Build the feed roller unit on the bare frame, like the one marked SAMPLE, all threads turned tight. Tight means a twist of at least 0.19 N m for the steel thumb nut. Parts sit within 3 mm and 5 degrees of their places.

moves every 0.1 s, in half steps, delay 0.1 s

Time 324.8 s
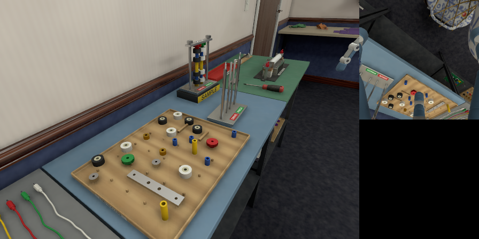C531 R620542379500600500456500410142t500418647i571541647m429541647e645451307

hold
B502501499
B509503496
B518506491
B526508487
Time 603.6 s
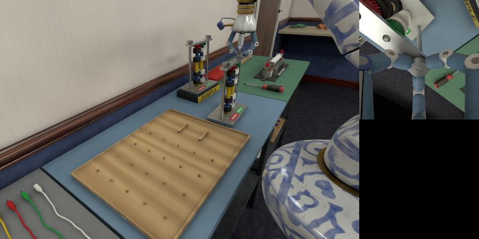C531 R554552450500600500543500590020t500481632i516508632m485508632e548477369

R500500500502602499500
R500500500502602499500
R501500502500604500500e476520501
R501500502500604500500
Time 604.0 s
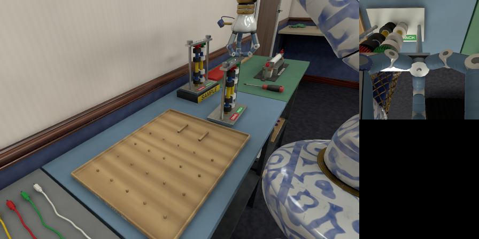C531 R554552450500600501590499543020t500481632i516508632m485508632e544480369

R500500500500602500500
R501500502500602500500
R501500502499604498500
R501500502499604498500e479526505
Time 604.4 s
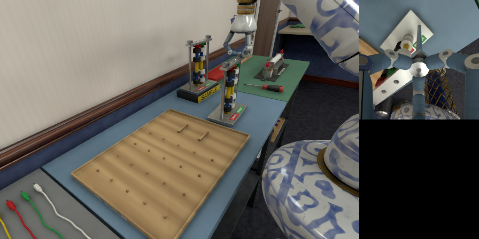C531 R554552450500600501591500459020t500481632i516508632m485508632e539484369

R501500502500602500500
R501500502500598500500
R503500500500576500500
R504500502500548500500
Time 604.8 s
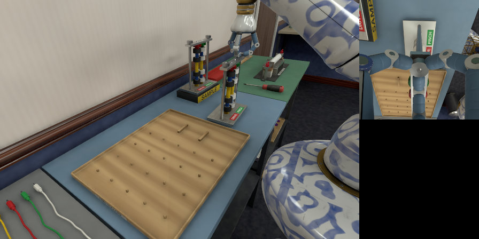C531 R553552450500600501540501408019t500482631i516508632m485508632e535488370

R503500500500524500500
hold
hold
R503498500500496500500t500503498i494496496m506497496
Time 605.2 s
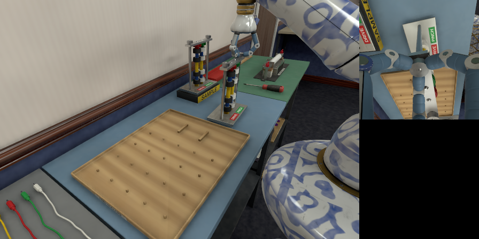C531 R553552450500600501525501403020t500482631i516509632m485508632e534489370

R503500500500492500500t500501500i498499499m502499499
R503500500500482500500t500499500i501500500m500501500
R503500500499468498500t500499500i501501500m499501500e502500503
R501500502500438500500t500498500i502501500m499501500
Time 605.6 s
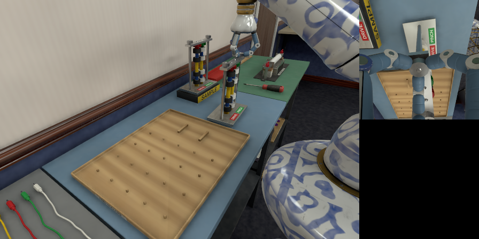C531 R554552450500600501534501406022t500481632i516509632m483509632e534489370

R501500502498408501500t500498500i502501500m499501500
R502500499500394500500t500495500i505502500m496503500
R500500500500392500500i504502500e515482497
R499498498500392500500m497503500
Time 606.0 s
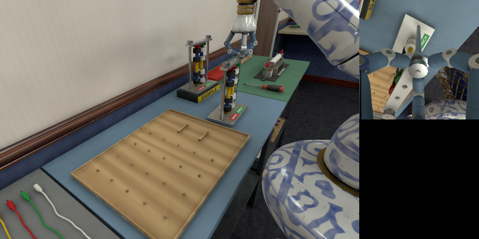C531 R554552450500600501586500448030t500477632i520511632m480511633e538486370

R500498500500392500500
R500498500500392500500t500499501
R500500500500392500500
R500500500500392500500i500501500e518486501
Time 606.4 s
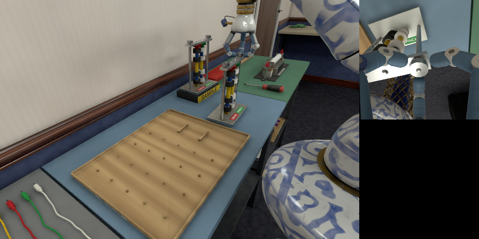C531 R554552450501600501596499527034t500475632i522512632m478513633e542482369

R500498500498392501500
R500498500498392501500
R500498500501392502500
R500500500501392502500
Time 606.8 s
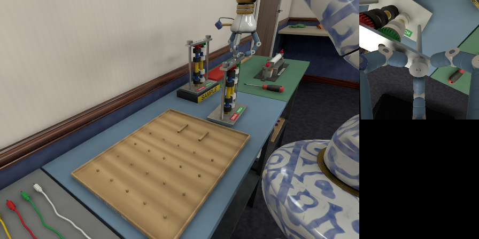C531 R554552450500600500556500583035t500474633i522513632m478513633e546478369

R500500500500392500500e518490501
R500500500500392500500
R499498498500392500500
R500498500500394500500
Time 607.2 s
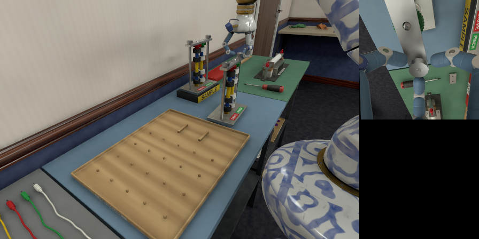C531 R554552450500600501468499595035t500474633i522513632m478513633e551475369

R500498500500394500500
R500500500500392500500
R500500500500392500500
R500500500500392500500e515496504
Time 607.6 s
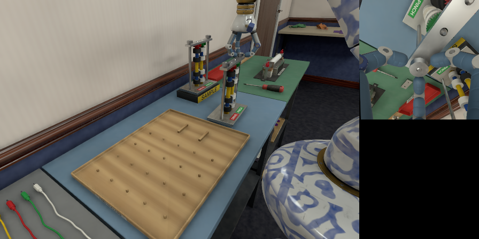C531 R554552450500600501414500552035t500474633i522513632m478513633e557473370

R500500500500392500500
R500498500500392500500
R500498500500394500500
R500498500500392500500
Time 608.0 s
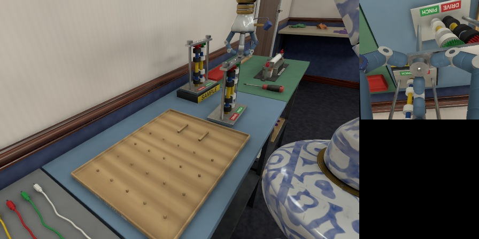C531 R554552450500600500407500464035t500474633i522513632m478513633e561472370

R500500500500396500500
R500500500500422500500
R500500500500452500500
R500498500500476500500
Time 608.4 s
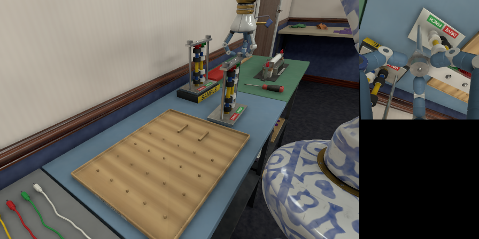C531 R554552450500600500449500414035t500474633i522513632m478513633e565471371

hold
hold
hold
Rt500505500i496497500m504497500
hold
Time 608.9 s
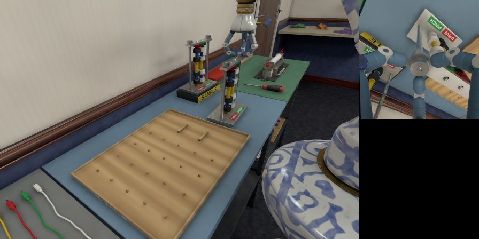C531 R554552450500600500454500411035t500475633i522513632m478513633e566471371

Rt500505500m504498500
Rt500503500i496498500m505498500
Rt500503500i496498500m504498500
Rt500503500i496498500m504497500
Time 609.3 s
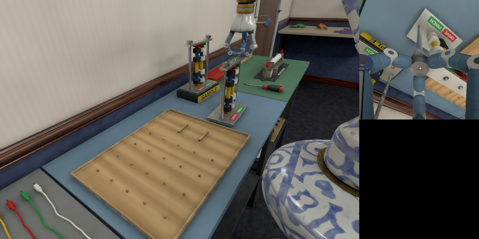C531 R554552450500600500454500411023t500480633i517510633m483510633e566471371

Rt500499499i499500499m501499499
Rt500504497i493496495m508496495
R500502500t500510493i486492489m514492489
Rt500513491i482490486m518490485
R500500500500524500500t500512492m518491486
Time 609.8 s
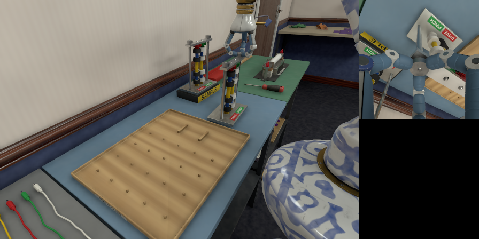C531 R554552450500600500454500411020t500482632i516509632m485508632e566471371

R500500500500566500500
R500500500500596500500m517490487e476504495
R500500500500606500500
R500500500500608500500
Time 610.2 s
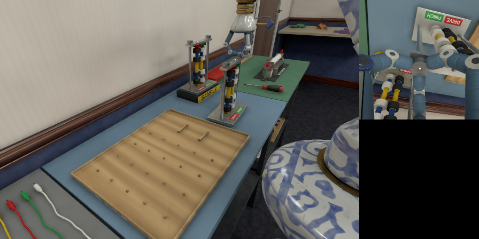C531 R554552450500600500422500438019t500482632i516509632m485509632e563472371

R500500500500608500500
R500500500500608500500
R500502500500608500500
R500502500500606500500
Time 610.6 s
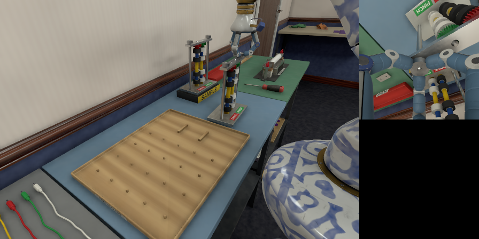C531 R554552450500600501403500524019t500482632i516509632m485509632e559473370

R500502500500606500500e473510497
R500502500500608500500
R500502500500608500500
R500502500500606500500
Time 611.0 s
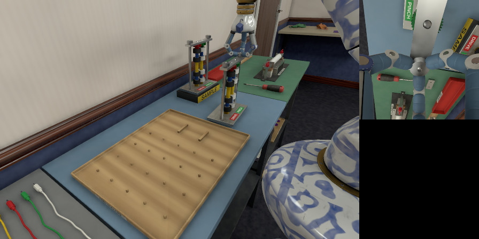C531 R554552450500600501450500587019t500482632i516509632m485509632e554474369

R500502500500608500500
R500502500500608500500
R500504500500608500500e473516500
R498504501500606500500
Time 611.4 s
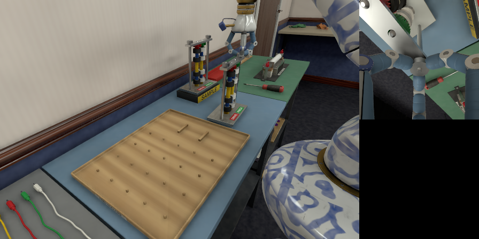C531 R554552450500600500528500596019t500482632i516509632m485509632e549476369

R500504503500608500500
R501504502500608500500
R501504502499606498500
R501504502499592498500e476520501
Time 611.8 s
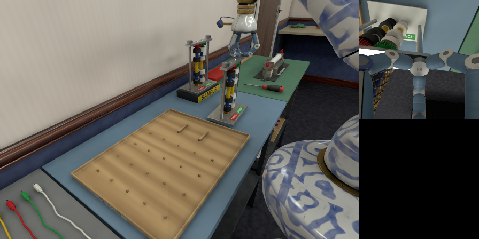C531 R554552450500600500588500547019t500482632i516508632m485509632e544480369

R501504502502564499500
R501504502502536499500
R501504502500516500500
hold
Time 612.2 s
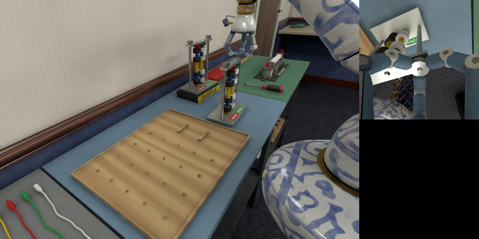C531 R554552450500600501600500507020t500482632i517508632m486509632e541482369

hold
R501504502499532498500
R501504502499558498500
R501504502500544500500
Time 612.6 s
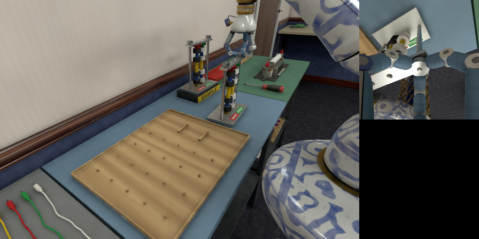C531 R554552450501600501600500491020t500482632i517507632m486510632e540483369

Rt500512493i480494487m515487487
hold
hold
R503504500497496500500t500506496i489497494m508493494
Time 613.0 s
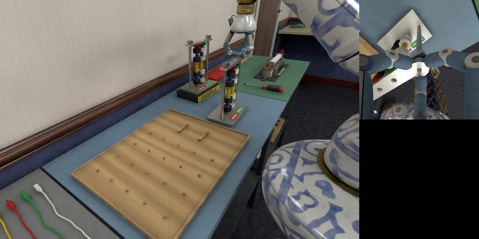C531 R554552450500600501598500478020t500482632i518506632m487511632e539483369

R503504500497492500500t500500499i499500500m501500500
R501504502498484501500t500499500i501500500m499500500
R500504500500470500500t500498500i502501500m499501500
R502504499500442500500t500498500i502501500m499501500
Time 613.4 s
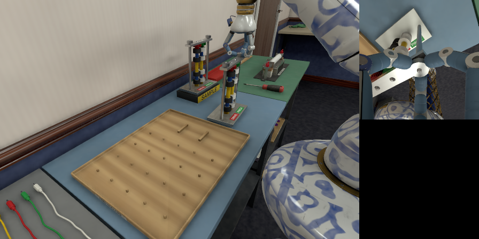C531 R554552450500600501599500487022t500480632i518506632m485511632e540483369

R503502500500416500500t500497500i503502500m498501500e514488499
R501498502500406500500t500496501i505504501m494503500
R498498501500404500500t500496501i503504501m494501500
R500498500498404501500i501504500
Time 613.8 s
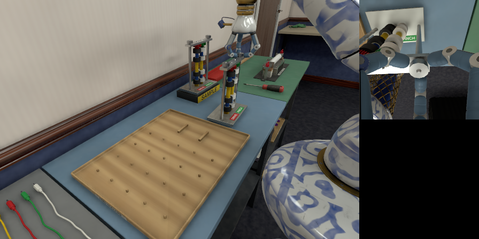C531 R554553450501600501589499546031t500476632i522509632m481513632e542481369

R500498500498404501500i499502500
R500498500500404500500e517488500
R500498500500402500500i500501500
R498498501500404500500
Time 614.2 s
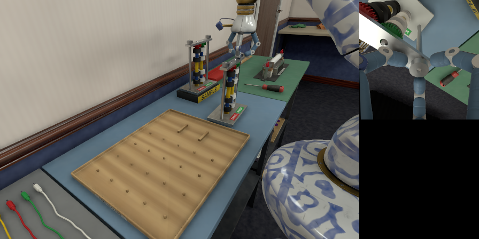C531 R554553450501600500535499594034t500474633i522512632m478513632e547478369

R500500500500408500500
R500500500500428500500
R500498500500454500500
R500500500500478500500
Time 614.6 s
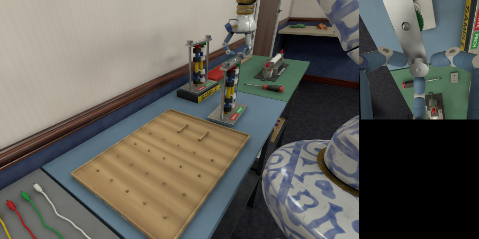C531 R554552450501600501476500597035t500474633i522513632m478513632e551475369

R500500500500492500500
hold
hold
Rt500503500i498499500m502498500
Rt500505500i496498500m504497500
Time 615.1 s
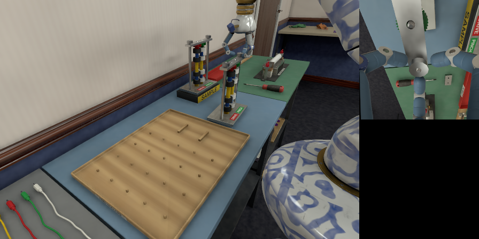C531 R554552450501600501470500595035t500475633i522513632m478513632e552475369

Rt500505500
Rt500504500i496498500m504497500
Rt500503500i496498500m504497500
Rt500501500i496498500m504498500
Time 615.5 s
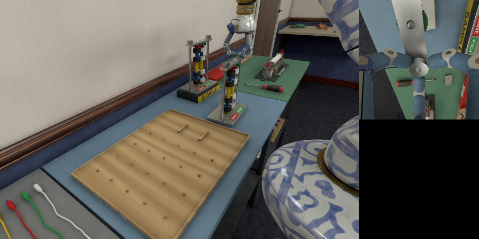C531 R554552450501600501470500595025t500480633i518511632m482510632e552475369

Rt500498500i496497500m501500500
Rt500503498i496497498m505497497
Rt500510494i489493491m513493491
Rt500512492i486492488m516491488
R499498498500506500500t500510493
R499498498500536500500t500510494i487492491m513492490
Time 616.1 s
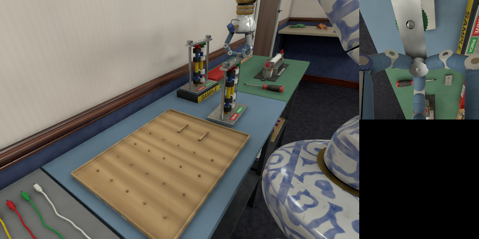C531 R554553450501600501470500595019t500482632i515509631m486509632e552475369

R500498500500560500500m513491490e483508497
R499498498500546500500t500510494i485493490m513489489
R499498498t500512492i482493487m513487487
Rt500514491i479493485m514485486
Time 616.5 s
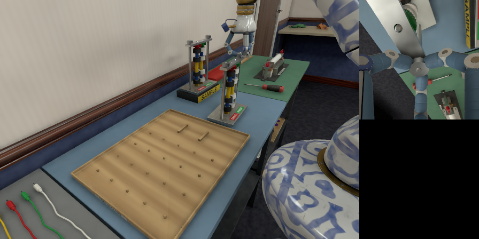C531 R554553450501600500498500600019t500482632i517506631m488511631e550476369

Ri478493484m515484485
R497498500501508502500
R499498498501542502500
R499500498500572500500
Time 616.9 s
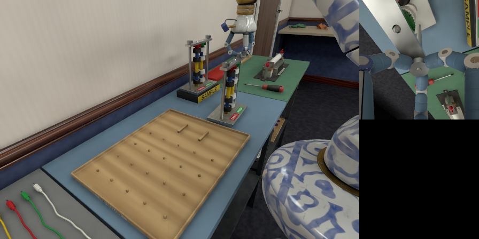C531 R554553450501600500501500600018t500482632i517506631m489511631e550476369

R497500500499556498500t500514490i478494484m514483485
R498500501500524500500
Ri476496485m513483486
hold
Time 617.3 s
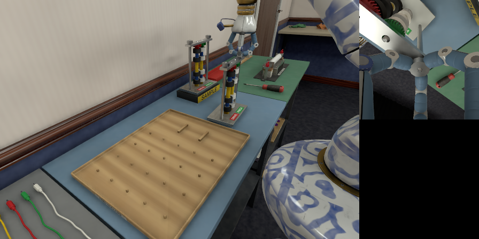C531 R554553450500600500537500593018t500482631i518505631m488509631e548477369

Rt500511494i482494489m512490491
Rt500504498i493499497m504496497
Rt500499500i499500500m500501500
Rt500499500i500501500m499501500
Rt500499499i500501499m499501499
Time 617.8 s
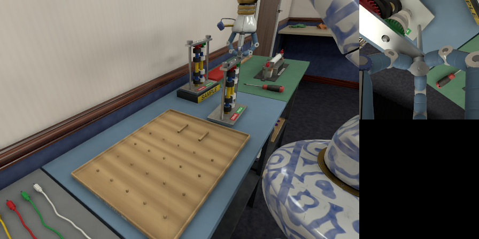C531 R554553450500600500538500593021t500480632i519505632m487510631e548477369

Rt500498499i501502499m499500499
Rt500495499i504504500m494503500
Rt500488500i509509501m486506501
Rt500490501i508508501m487506501
